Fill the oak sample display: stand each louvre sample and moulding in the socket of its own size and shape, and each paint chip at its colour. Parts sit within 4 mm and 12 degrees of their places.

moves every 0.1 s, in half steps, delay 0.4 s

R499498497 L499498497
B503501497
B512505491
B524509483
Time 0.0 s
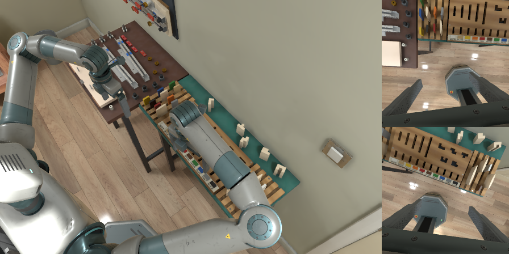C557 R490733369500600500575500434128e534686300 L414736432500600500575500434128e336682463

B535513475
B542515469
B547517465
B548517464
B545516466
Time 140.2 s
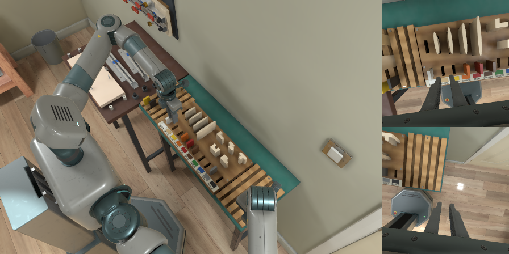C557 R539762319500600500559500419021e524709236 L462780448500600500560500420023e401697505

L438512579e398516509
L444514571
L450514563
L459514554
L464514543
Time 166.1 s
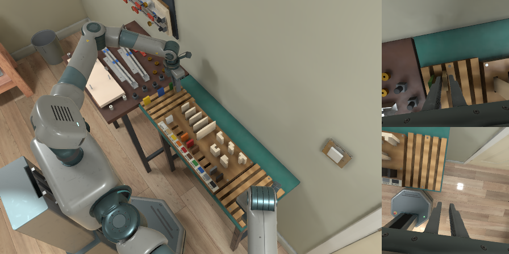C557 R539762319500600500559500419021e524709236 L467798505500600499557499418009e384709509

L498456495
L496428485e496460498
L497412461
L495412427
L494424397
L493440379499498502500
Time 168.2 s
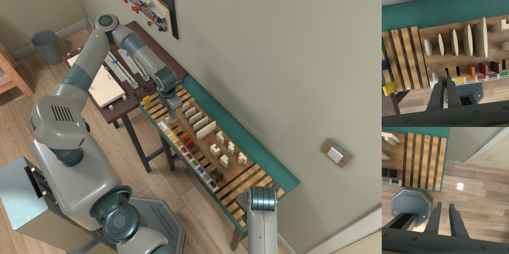C557 R539762318500600500559500419021e524709236 L466783447499600500559500419009e406698504

hold
L497500501
hold
hold
hold
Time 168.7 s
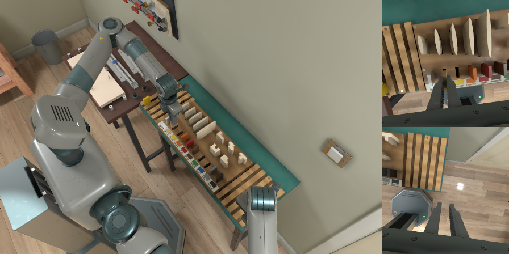C557 R539762318500600500559500419021e524708236 L466788445500600500559500419009e407700503

hold
L497504501
L497508501
L496512500500498500500
L497512501
L497514501
L497514501
L496514500
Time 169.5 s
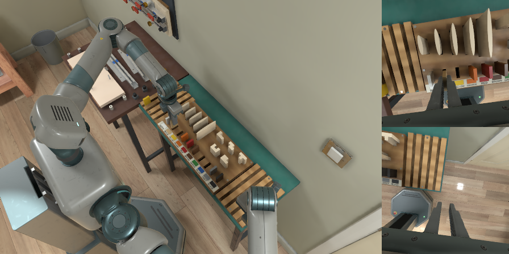C557 R539762318500600500559500419021e524708236 L466789446500600500559500419009e407701504

L496512500
L497512501
L497512501
L497514501
L497514501
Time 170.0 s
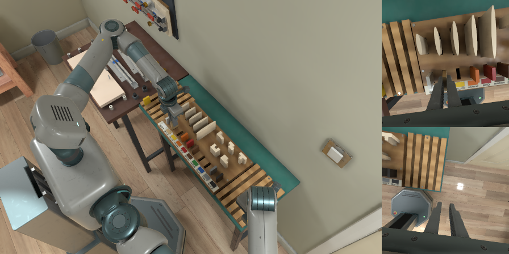C557 R539762318500600500559500419021e524708236 L465792446500600500560500420009e408703504

L498514499
L498512499
hold
hold
hold
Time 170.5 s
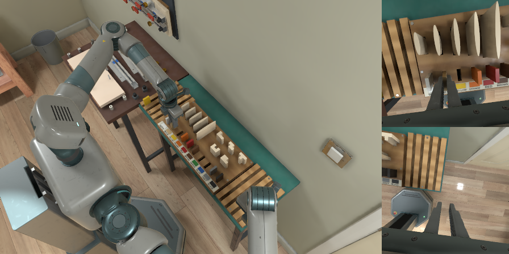C557 R539762318500600500559500419021e524708236 L465796446500600500560500420009e408705504

L497498501500500500514
L497494501
L497484501
L497470501
L493444506e485462504
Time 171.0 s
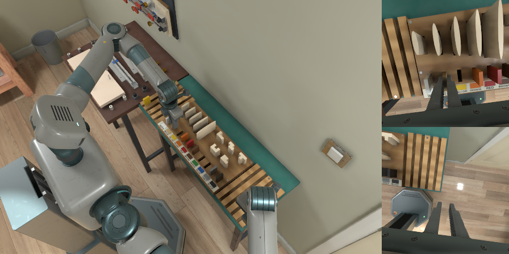C557 R539762318500600500559500419021e524708236 L465797445499600500560500420014e408706504

L484422515e471448506
L464418538e434452517
L439432562500498500500e399464525
L420458584e374484528
L411480597e362500525
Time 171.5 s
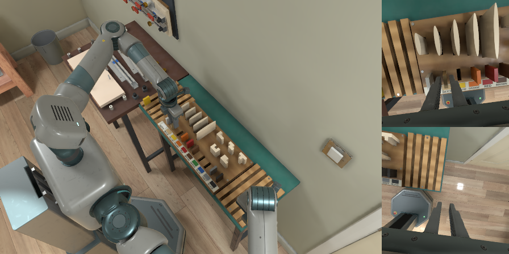C557 R539762318500600500559500419021e524708236 L465791446500600500560500420023e406700504

L411496597500498500500e360514520
L416506593500496500500e368522512
L423512583e380520505
L428514577
L437516567502498501500
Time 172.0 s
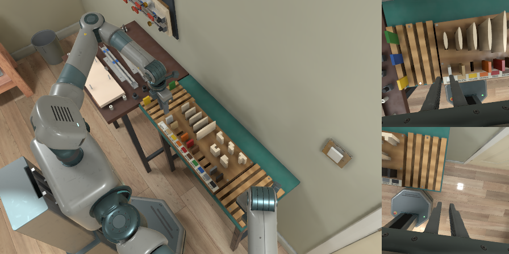C557 R539762319500600500559500419021e524709236 L451780461500600500561500420023e379697509

L445514560
L452518550
L460518543
L468518534
L477518525
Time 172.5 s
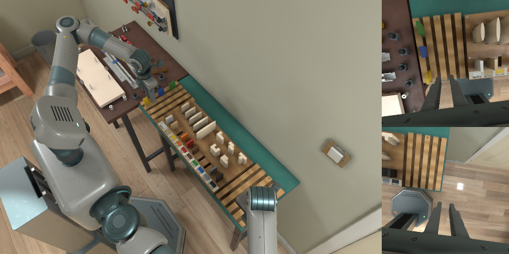C557 R539762319500600500559500419021e524709236 L436783478500600499562499422023e356702509

L485516513
L491512505
L496506503
hold
hold
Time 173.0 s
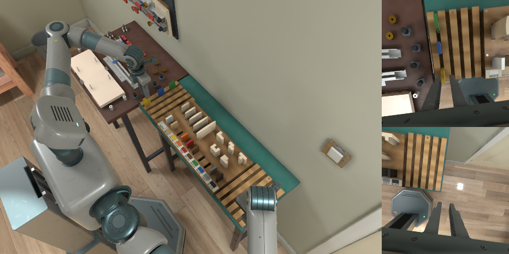C557 R539762319500600500559500419021e524709236 L428787486500600500562500422023e347705507

hold
L498514499
L498528499500502500500
L498542499
L498546499e512510503
L498540499
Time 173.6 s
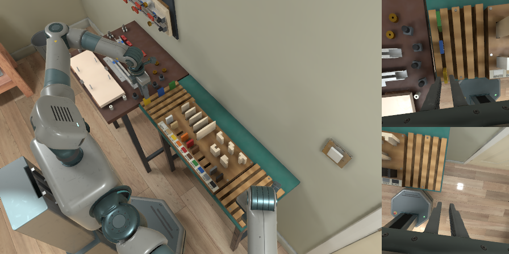C557 R539762319500600500559500419021e524709236 L428788487500600500562500422023e347706507

L496530498
L496516498
hold
L498500499
hold
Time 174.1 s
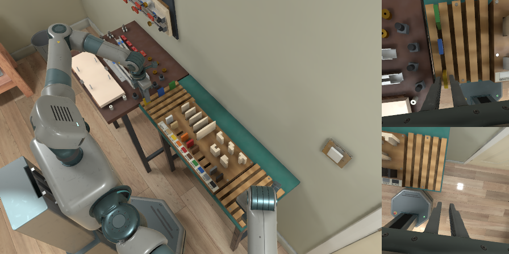C557 R539762319500600500559500419021e524709236 L428797487499600500562500421023e349708508

hold
L498498499501500498477
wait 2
L498500499500500500500
L498492499
L498482499
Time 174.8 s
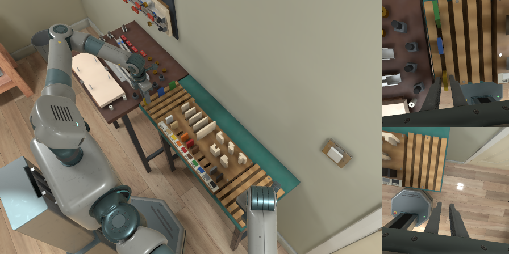C557 R539762319500600500559500419021e524709236 L428798487500600500562500421011e348708508

L505462494
L514440480
L532428460
L550426437e574460508
L566434421500502500500e602456509
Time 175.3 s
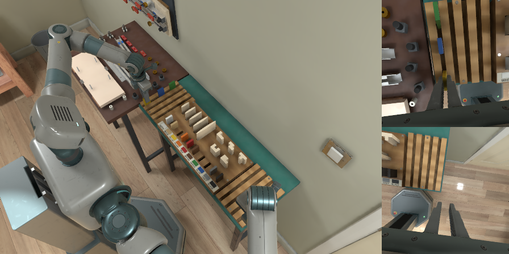C557 R539762319500600500559500419021e524709236 L428796487500600500562500421009e348708508

L575442412e619456506
L578450406e629462499
L577456404497502501500e632460492
L577462404
L577466404498502499500
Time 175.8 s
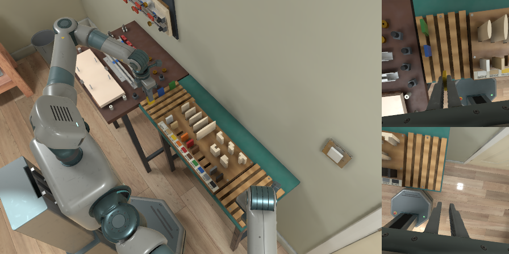C557 R539762319500600500559500419021e524709236 L439782474500600501561500421009e363700509

L575476407
L573488413498502499500e622480467
L565502420498502499500
L558516430
L545530442
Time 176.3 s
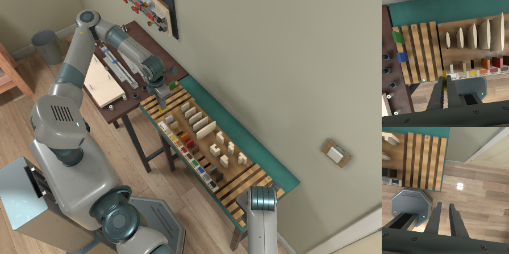C557 R539762319500600500559500419021e524709236 L457774454499600500560501420009e392692506

L534542456
L524548469
L514548480
L507544490
L503536495
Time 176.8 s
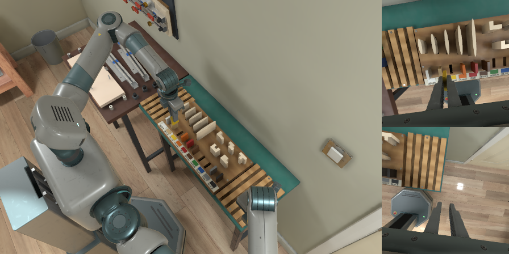C557 R539762318500600500559500419021e524709236 L469778440499600500560500420009e413693500

L499526497
L498518499
L498510499
hold
L497500501
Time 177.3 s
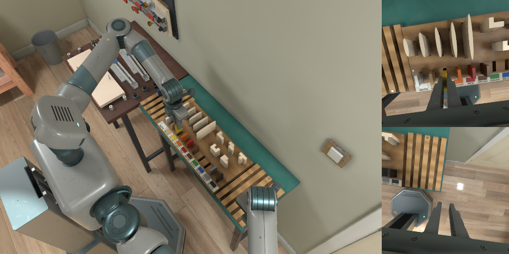C557 R539762318500600500559500419021e524709236 L472787437500600500560500420009e417699499

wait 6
L496502503e500496500
L496506503
L496510503
L496512500
L496512500
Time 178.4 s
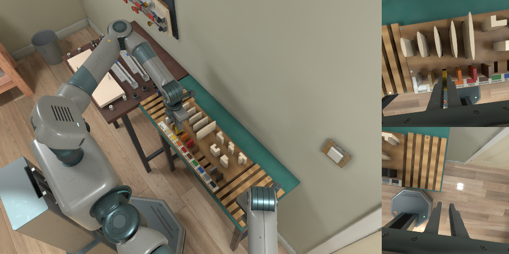C557 R539762318500600500559500419021e524709236 L472788437500600500560500420009e418700499

L496512498
L498514499
L498514499
L497514501
L497512501
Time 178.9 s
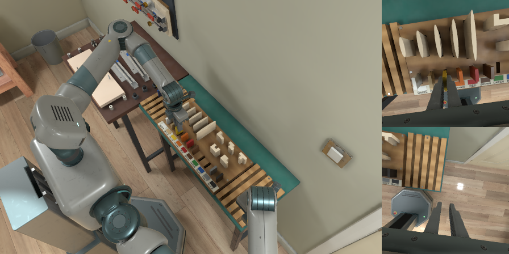C557 R539762318500600500559500419021e524709236 L472791437500600500560500420009e418701499

L497512501
L497512501
L497514501
L497514501
hold
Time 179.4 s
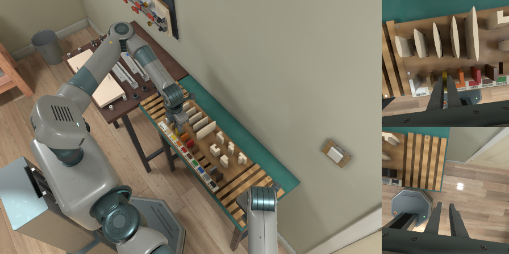C557 R539762318500600500559500419021e524709236 L472794437500600500560500420009e418703499

hold
L498500499
hold
hold
L497498501500500500514
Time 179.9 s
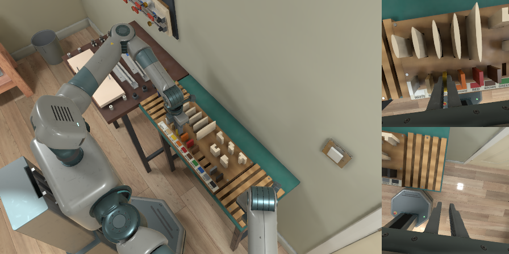C557 R539762318500600500559500419021e524709236 L472797437500600500560500420009e419705499

L497496501
L497486501
L497470501
L495444506
L490422517
L477420549e442446519
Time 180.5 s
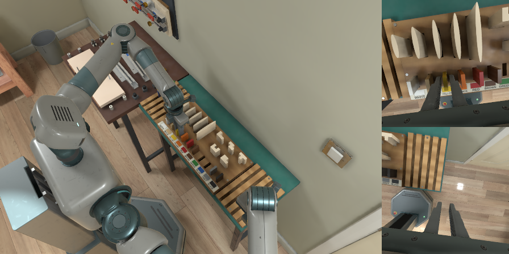C557 R539762318500600500559500419021e524709236 L472797437499600500560500420023e419705499

L464432580
L453456608
L448476624
L447492630
L448502628e386512525
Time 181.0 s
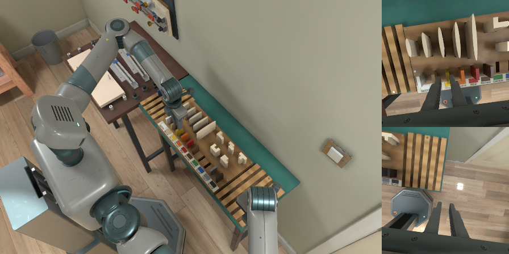C557 R539762318500600500559500419021e524709236 L470784442500600500560500420023e409696502

L449508622e396514519
L450510614e405512513
L455512605
L459514596
L464514585
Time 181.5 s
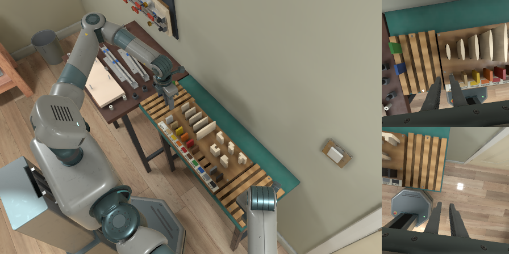C557 R539762319500600500559500419021e524709236 L459780468500600499560499420023e383697509

L468514576503500499500
L474514565
L477516553
L483516541
L485516531
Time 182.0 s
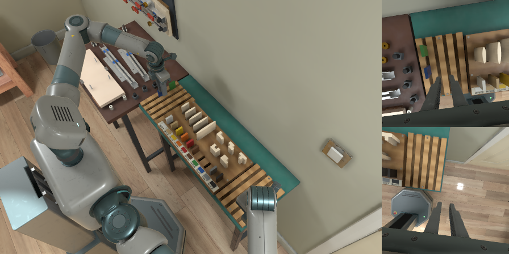C557 R539762319500600500559500419021e524709236 L450783489500600499560499420023e368701510

L491514520
L493512510
hold
hold
hold
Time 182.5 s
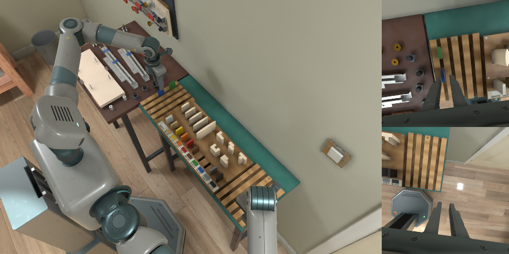C557 R539762319500600500559500419021e524709236 L446787500500600500560500420023e362703510

hold
hold
hold
L501498498
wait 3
L498512499e506500501
L496528498e511504501
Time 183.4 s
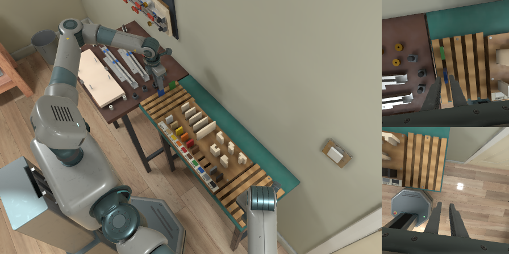C557 R539762319500600500559500419021e524709236 L446788500500600500560500420023e362704510

L496542498
L496546498
L498540499
L498530499
L498516499
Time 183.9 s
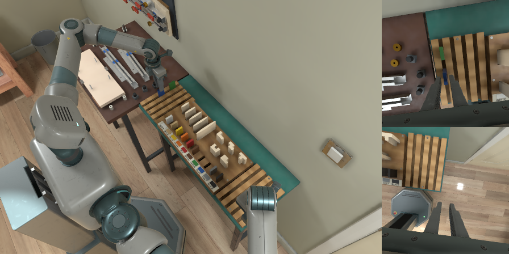C557 R539762319500600500559500419021e524709236 L446792500500600500560500420023e363704510

hold
hold
hold
L497500501500500500477
hold
